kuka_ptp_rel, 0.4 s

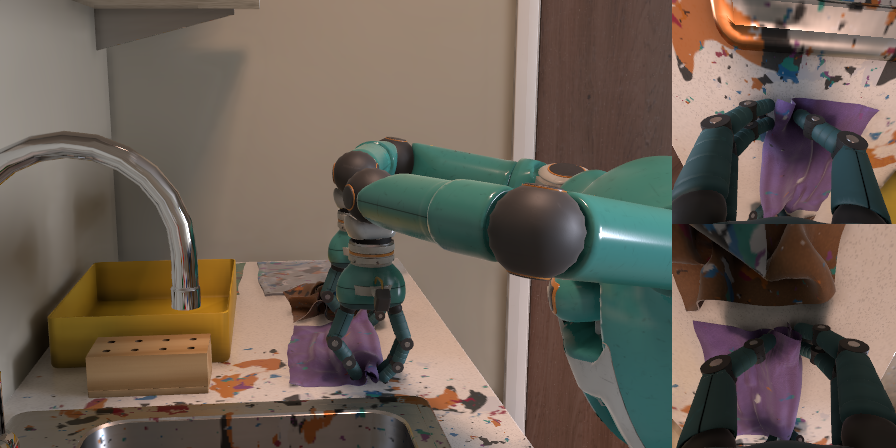R joints 114 61 -72 109 100 -91 -106, 466 -113 16, 0 1 -100, -100 -1 0, 19, tips 0 -18 144, 12 19 146, -12 19 146. L joints 118 61 -78 107 -79 87 72, 480 116 16, 1 -1 -100, 100 0 1, 20, tips 0 19 145, 12 -18 146, -12 -18 146. Torso joints 393. Base. Camera 637 1159 412, -11 -98 -18, -99 11 -1

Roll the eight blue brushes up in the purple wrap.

R: PTP_REL {A1 -0.01, A2 0.10, A3 0.02, A4 0.18, A5 0.01, A6 0.02, A7 0.09}
R: GRIP(0.0)
R: SET_thumb({thumb_x 0.0, thumb_y 5.3, thumb_z -0.9})
R: SET_index({index_x 0.0, index_y -5.3, index_z -1.9})
R: SET_middle({middle_x 0.0, middle_y -5.0, middle_z -1.0})
L: PTP_REL {A1 0.10, A2 -0.05, A3 0.06, A4 0.09, A5 0.07, A6 0.07, A7 0.17}
L: GRIP(0.0)
L: SET_thumb({thumb_x 0.0, thumb_y -13.4, thumb_z -4.8})
L: SET_index({index_x 0.0, index_y 10.6, index_z -3.2})
L: SET_middle({middle_x 0.0, middle_y 10.2, middle_z -3.2})
